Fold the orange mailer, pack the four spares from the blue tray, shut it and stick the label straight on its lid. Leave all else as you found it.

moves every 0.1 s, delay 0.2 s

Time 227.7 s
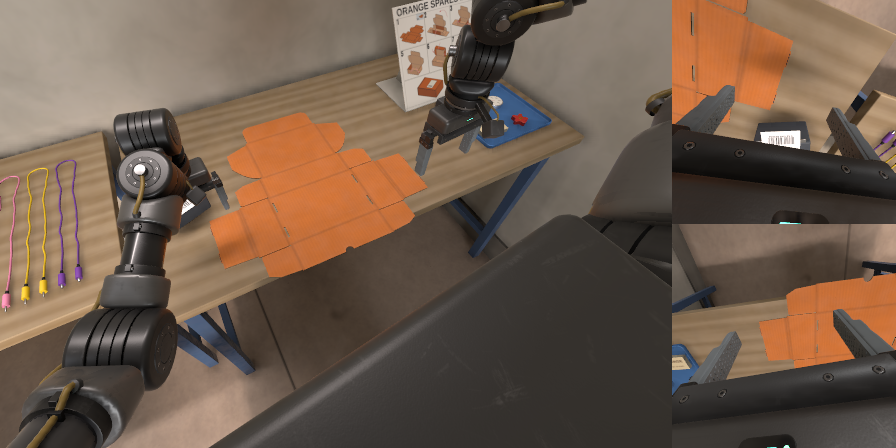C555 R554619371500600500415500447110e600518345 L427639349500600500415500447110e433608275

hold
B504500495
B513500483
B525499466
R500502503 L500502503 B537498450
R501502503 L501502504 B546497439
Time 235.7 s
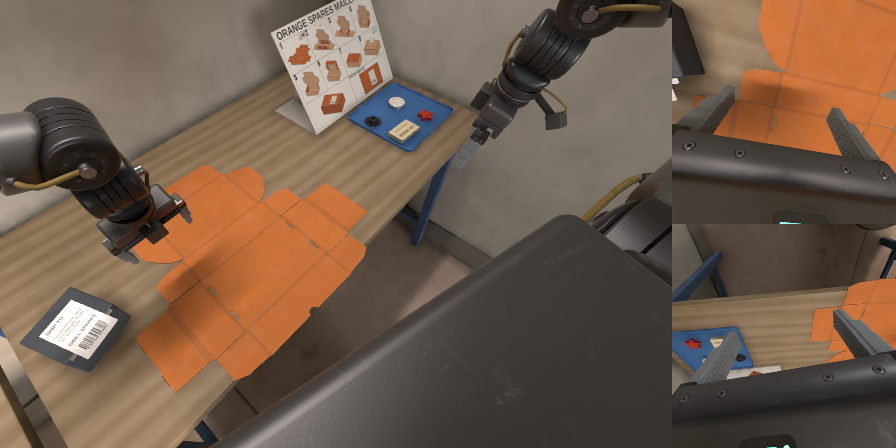C555 R565613375477597511451499413110e622524328 L413636335484596521567494574110e388543279

R484504500509477508500e512529493
R479503501510476508500e508530497
R475503501512476507500e504528500
R471501501513475507500e501528503
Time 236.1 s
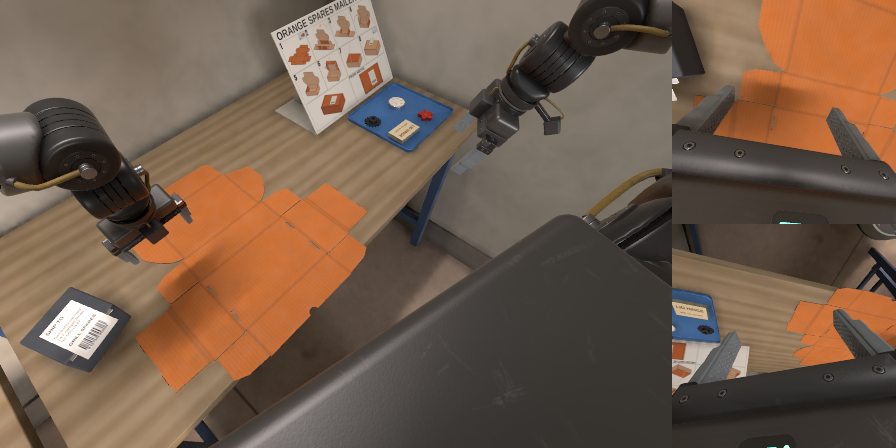C555 R559615375462592513481506402110e628535324 L413636335484596521567494574110e388543279

R468500501513475507500e498526506
R466498501513476507500
R466496501514476506500
R466494500514477505500e492518511 Le500500499
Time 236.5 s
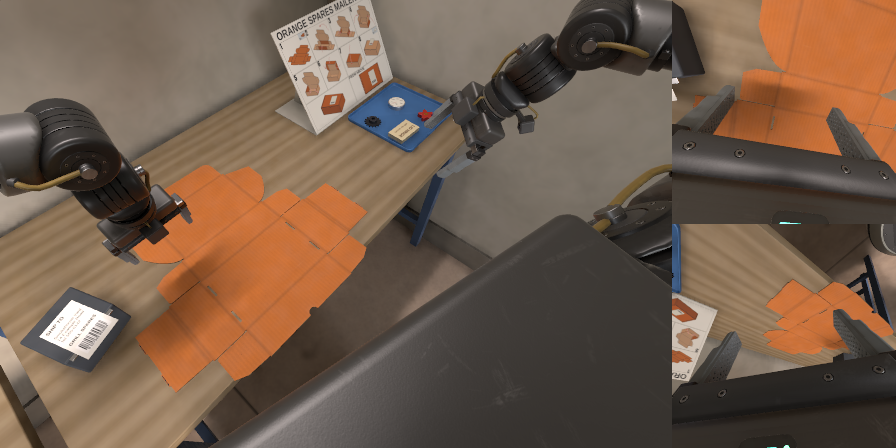C555 R547615375449585513514524404110e629547325 L413637335484596521567494574110e388543279

R467493501514479505500e491514512
R469492501514480504500e490511513
R472492499513482504500e491509511
R474491499512484503500e491507510
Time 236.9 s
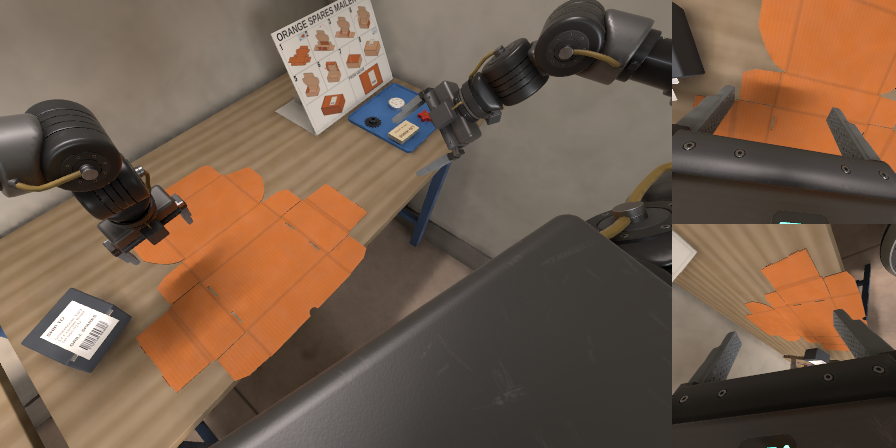C555 R534614376439578512540544419110e625555329 L413637335484596521567494574110e388544279

R478492499510486503500e491505510
R481493499509488502500e492502509
R485495499507491501500
R489495499505493501500
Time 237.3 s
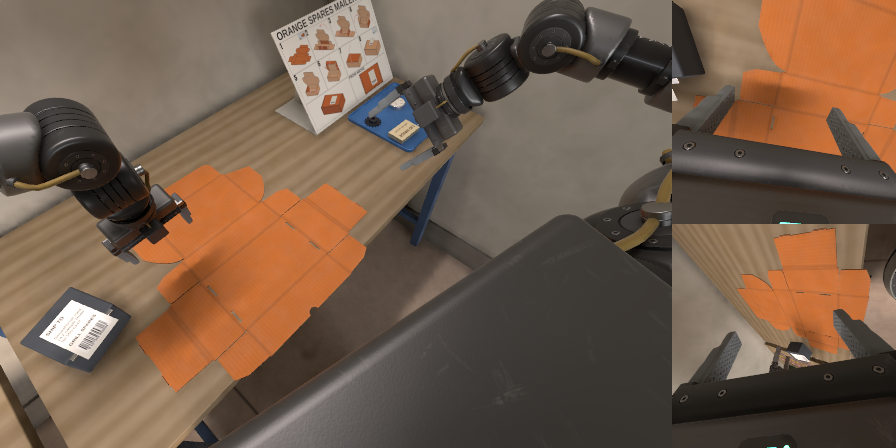C555 R524610376433574509554557438110e621558333 L413637335484596521567494574110e388544279

R494497499503495501500
R497499500
R499500500
hold
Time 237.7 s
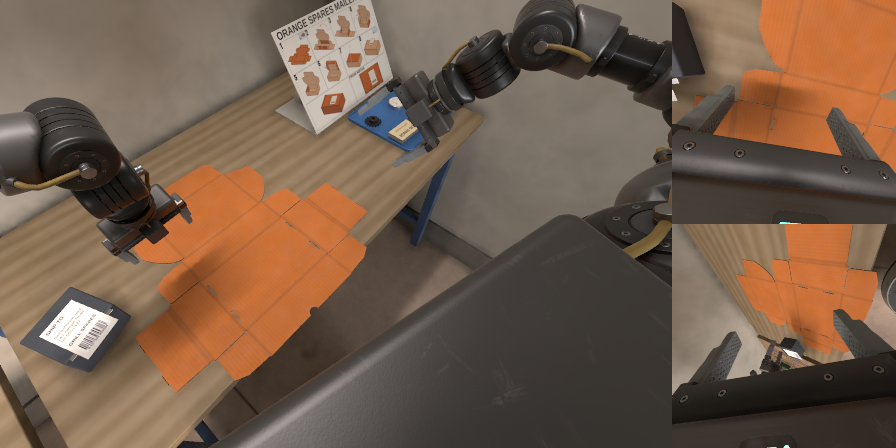C555 R520608375431572508559562448110e619558336 L413636335484596521567494574110e388544279

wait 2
R498502500501499500500
R493506501501497500500
R485513502501495499500e487506512
R476520503502492499500
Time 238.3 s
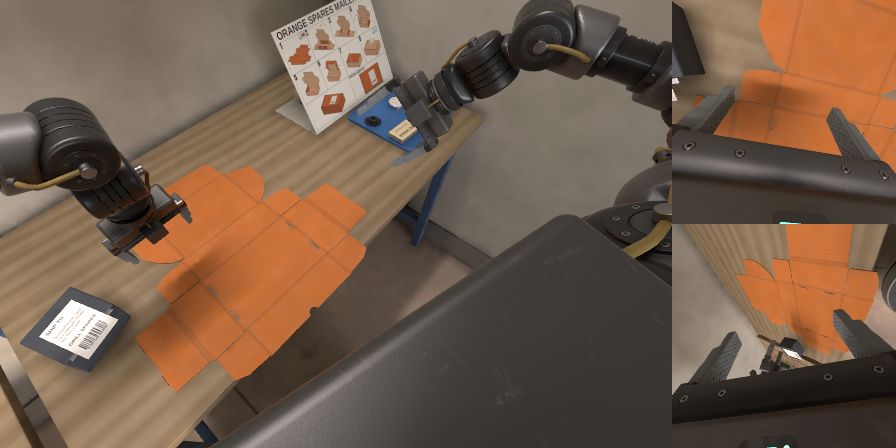C555 R519608375431572508559562448110e619559336 L413636335484596521567494574110e388544279

R468525503504488498500
R462530501505485497500e463515526
R456534499507483496500e455512529
R453536498509480494500e448508530
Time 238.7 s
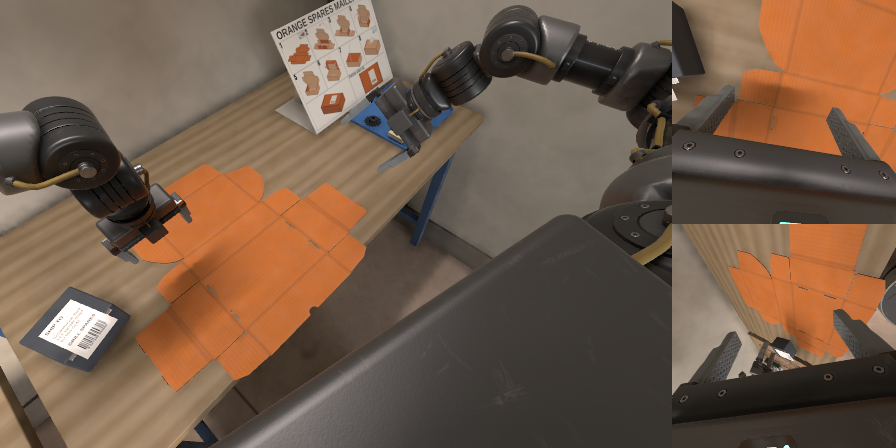C555 R510615377432573502565563457110e611563343 L413636335484596521567494574110e388543279

R451537497511477492500e440506530
R451535498513475491500e436500527
R454534499516474490500e432495524
R459530502518474489500e432489519
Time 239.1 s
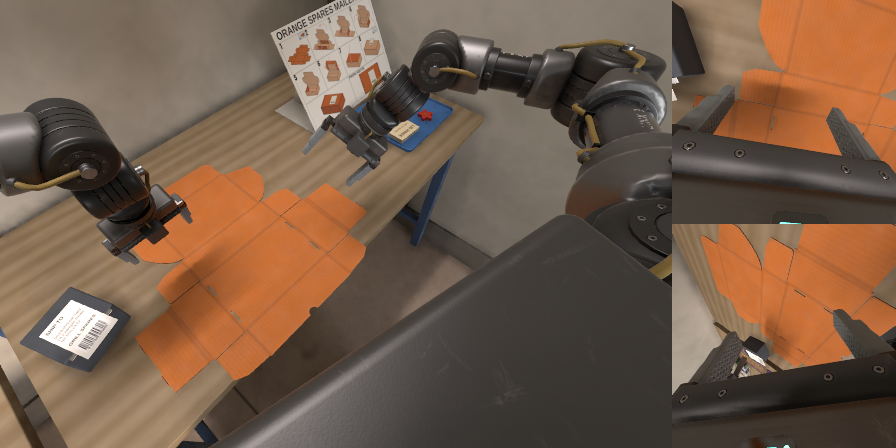C555 R491631376438578492579560485110e589567355 L413636335484596521567494574110e388544279

R464524506520473487500e431485514
R470517511520474487500e434482509
R475511515520476487500e440478504
R479505518519478488500e447478500
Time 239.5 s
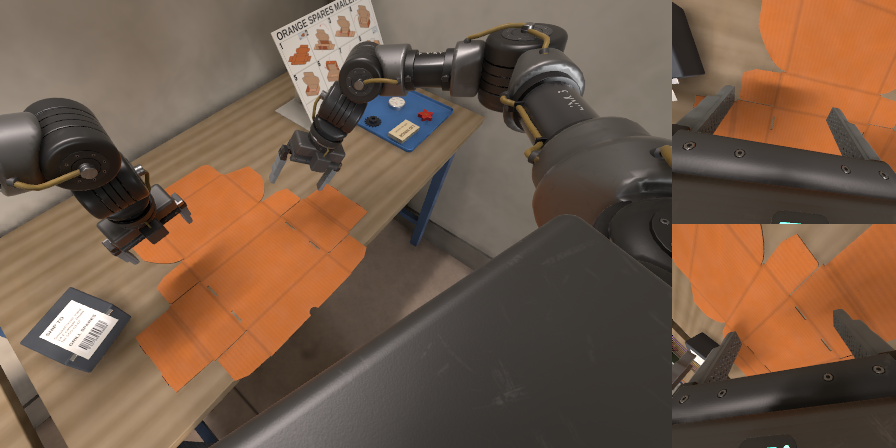C555 R474643377455589492584545530110e562564363 L413637335484596521567494574110e388544279

R483499519517481489500e454479497
R488496518515485491500e464484497
R491495515512489493500e473486496
R495497509507493496500e484492498
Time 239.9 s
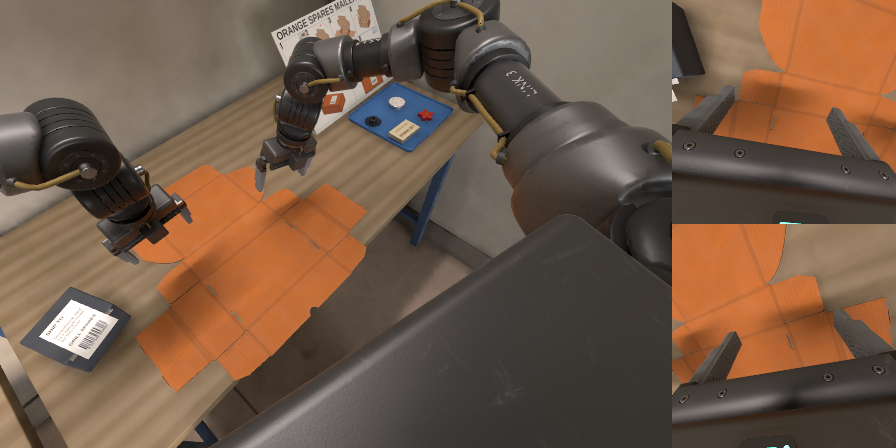C555 R465646384472596505574519565110e539555363 L413637335484596521567494574110e388544279

R497497505503497498500
R500499502
hold
R501500499500500500500
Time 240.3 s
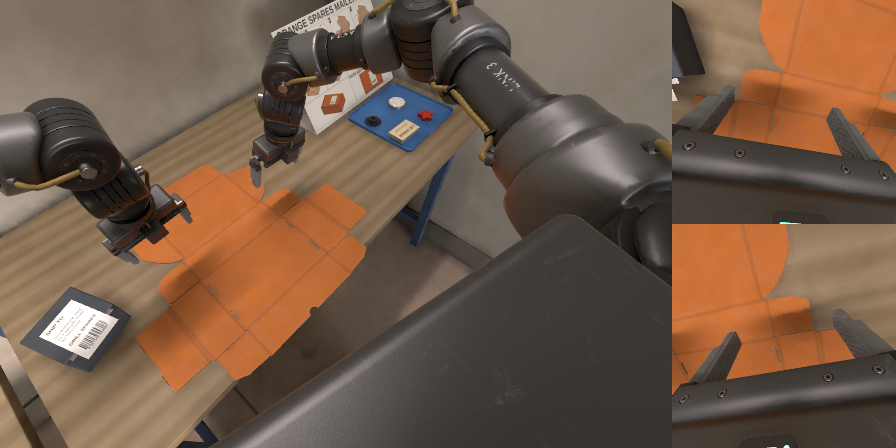C555 R462645389477597513567506574110e531551362 L413636335484596521567494574110e388544279

R500500499
hold
R500500500500500500497 L500500500500500500496
R500504500 L499505498
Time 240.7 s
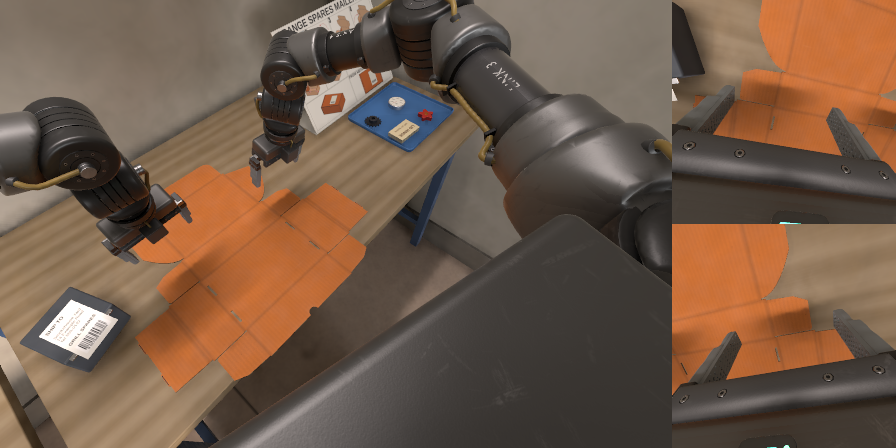C555 R462644389477597513567505574110e531551362 L413636335484596521567494574110e388544279

R500510500500500500490 L497514496499500500489
R500519499 L494526493
R499525500500500500493 L492536491500500500494
R499531500 L491543489e493526495
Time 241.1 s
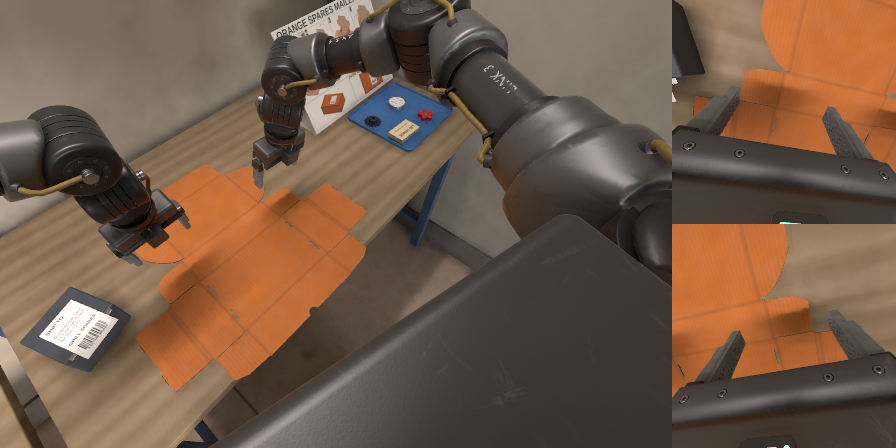C555 R462647389477597513567505574100e531552362 L413640334484597520567495574099e388545279

R499531500501500500497 L491545489500500500497e496526496
R500528500 L493539490e497524496
R501521500 L495530492
R501513499 L497518496
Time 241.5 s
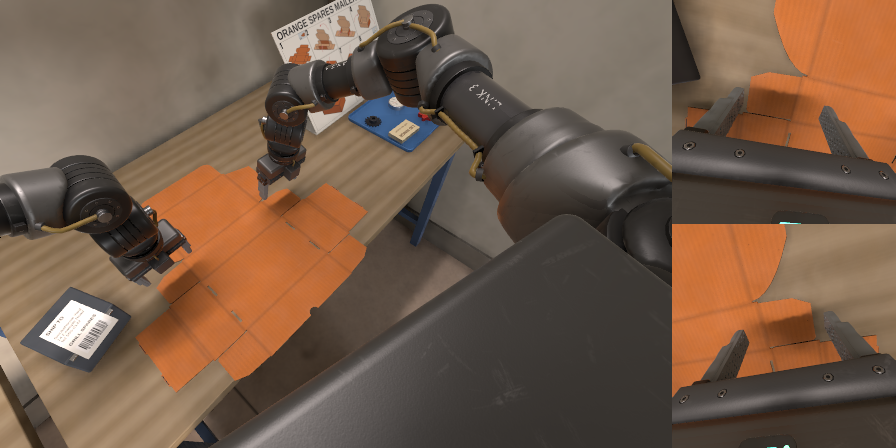C555 R462660388478597514567505574090e529560361 L409658329484597520567495574090e386556277

hold
hold
R500499500
hold
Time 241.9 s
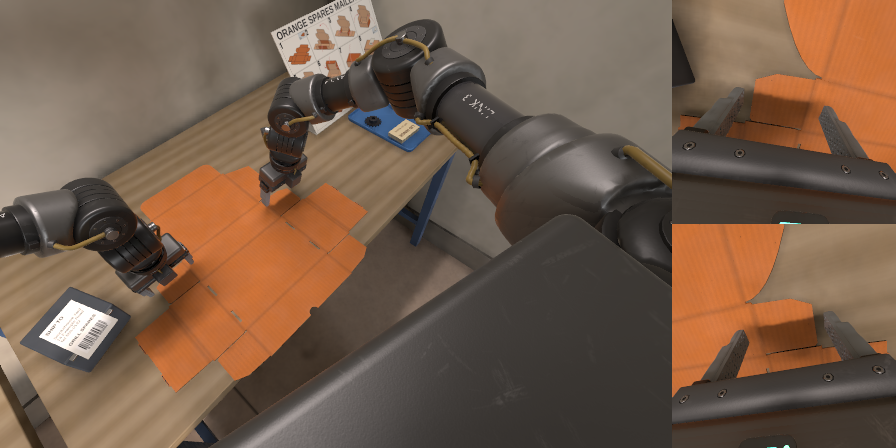C555 R462664388478596514567505574090e527564360 L408664328484597520567495574090e386562276

R500502500 L500502499
R500509500 L500509500
R501515500 L500515500
R501516500 L500515500
R500511500 L500511500
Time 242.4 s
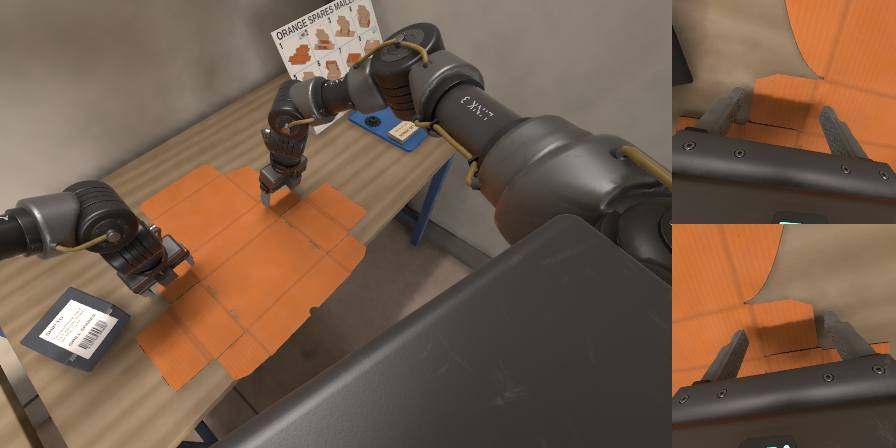C555 R462666389478596514567505574090e527565360 L408666328484597520567495574090e386563276

R499507498 L501507501
R498504497 L503504502
R496502495 L504502504
R494502492 L506501506
